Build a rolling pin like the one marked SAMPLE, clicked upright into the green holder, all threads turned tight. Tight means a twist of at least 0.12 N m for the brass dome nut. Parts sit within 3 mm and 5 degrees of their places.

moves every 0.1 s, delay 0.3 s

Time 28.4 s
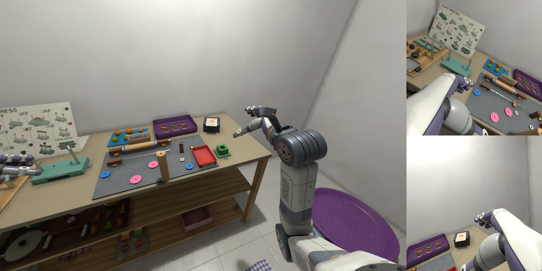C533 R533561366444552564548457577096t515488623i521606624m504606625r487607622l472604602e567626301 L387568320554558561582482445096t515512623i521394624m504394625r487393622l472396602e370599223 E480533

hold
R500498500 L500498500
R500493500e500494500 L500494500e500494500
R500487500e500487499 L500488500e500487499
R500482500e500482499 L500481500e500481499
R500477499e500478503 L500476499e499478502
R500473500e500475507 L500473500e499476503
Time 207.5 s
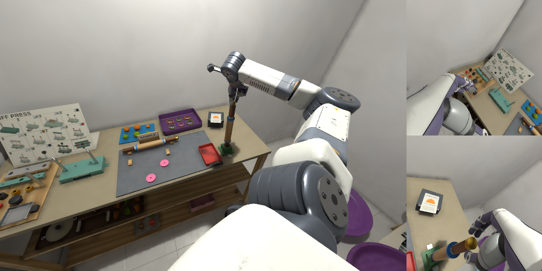C542 R535592414501600500546500589032t514523624i524570625m507570625r490542559l478541554e587557341 L357565255517558580598482492096t515512623i521394624m504394625r487393622l472396602e389596162 E451542

R500500501500494500500t500499500m500495500
Ri500497500m500499500
R500500500500501500500t501513497i499496499m500496498r500500499l500500499
R500500499500503500500t502525492i498492497m499491496r500500497l500500497
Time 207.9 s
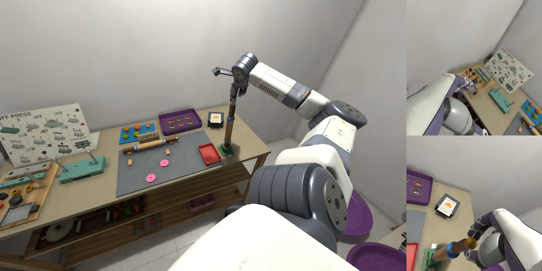C542 R535592414500600500515500599021t515527625i524562626m506563626r490540566l479539560e592564336 L357565255517558580598482492096t515512623i521394624m504394625r487393622l472396602e389596162 E451542

R500500499500505500500t503533487i498487494m499487493
R500500500500507500500t503530488i498486494m499486493r500500497l501500497
R500500501500510500500t503530488i498485494m500485493r500500497
R500500501500512500500t504530488i497486495r500500497l501501498
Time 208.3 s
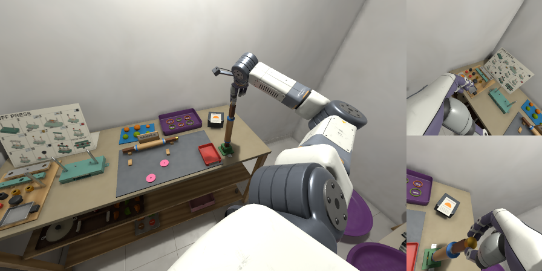C542 R535592414500600500518500598017t515530624i524562625m506562625r490540564l479539558e592564336 L357565255517558580598482492096t515512623i521394624m504394625r487393622l472396602e389596162 E451542

R500500500500512500500r500500497l500500498
R501500500500512500500
R501500500500512500500t507531487r500501497l500500498
R501500500500512500500
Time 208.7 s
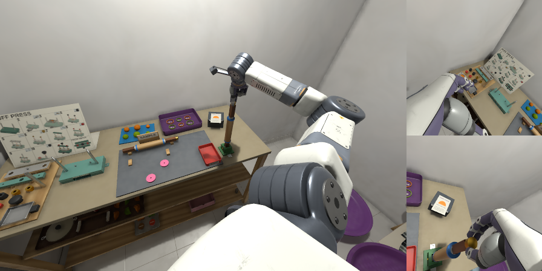C542 R534592414500600500532500595016t513530624i524560625m507563625r490540560l479540555e590562338 L357565255517558580598482492096t515512623i521394624m504394625r487393622l472396602e389596162 E451542

R501500500500512500500
R501500500500512500500t511530488i498488496m498483493r499501499l500501499
R501500500500512500500
R501500499499512500500
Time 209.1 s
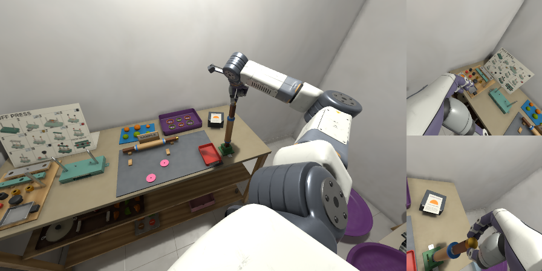C542 R535592414500600501548500588016t510530624i524559625m508563625r490541558l479540553e588559340 L357565255517558580598482492096t515512623i521394624m504394625r487393622l472396602e389596162 E451542

R501500500499511500500t514530488m498483492r500501499l500501499
R501500500500508500500
hold
Rt514530487i496488495r500501499
